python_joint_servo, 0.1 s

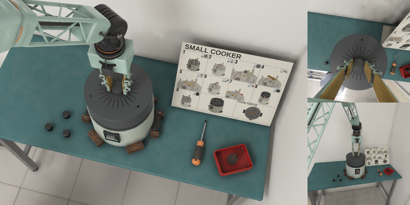R joints 31 38 95 0 46 -31, 728 -414 1026, 0 0 -100, 0 -100 0, 46. Torso joints 146. Base. Camera 168 -679 2141, 43 10 -90, 24 -97 0
arm.servo_j([0.536, 0.669, 1.661, 0.000, 0.809, -0.539])
arm.gripper.move(0.046)
torso.move(0.146)
base.move(0.000, 0.000, 0.000)

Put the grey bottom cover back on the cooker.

arm.servo_j([0.536, 0.673, 1.663, 0.001, 0.803, -0.539])
arm.gripper.move(0.037)
